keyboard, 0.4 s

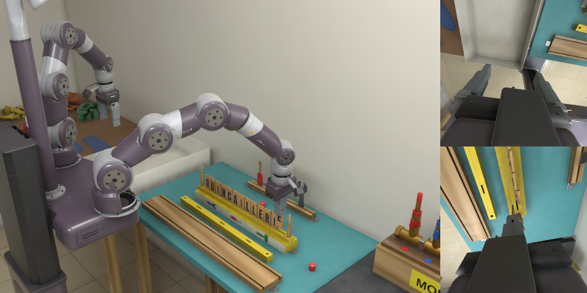R 173 874 1365, 0 99 11, 76 -7 65, 3. L -450 709 1792, 0 100 0, 64 0 -77, 94. Base. Camera 1860, -1 42 91, 100 2 0

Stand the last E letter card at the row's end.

R> d4 f21 w6 i1 x3
